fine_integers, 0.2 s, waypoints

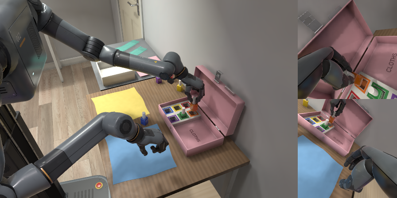R 459 -186 125, 1 1 -100, 99 16 1, 37, tips 16 20 124, 26 73 125, 6 73 125, -13 40 66. L 719 64 115, 6 -4 -100, -93 36 -7, 8, tips 17 -31 124, 24 -56 124, 6 -54 125, -14 -43 56. Base. Camera 378 -701 793, 12 77 -63, 98 -19 -5
45927,-18565,12469,20352,23899,162,3656,1638,1990,12369,2586,7267,12491,560,7325,12488,-1312,4038,6634,71858,6380,11529,-17556,25719,-1068,795,1734,-3052,12361,2433,-5621,12393,560,-5372,12453,-1355,-4270,5624,0,0,0

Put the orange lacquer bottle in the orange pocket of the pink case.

45904,-18485,12537,20297,23951,50,3711,1646,1953,12367,2601,7269,12490,560,7331,12485,-1339,4055,6485,71867,6592,10512,-17578,25683,-1175,0,1801,-4111,12073,2435,-5252,12261,560,-4953,12266,-1344,-4275,5617,2,0,3
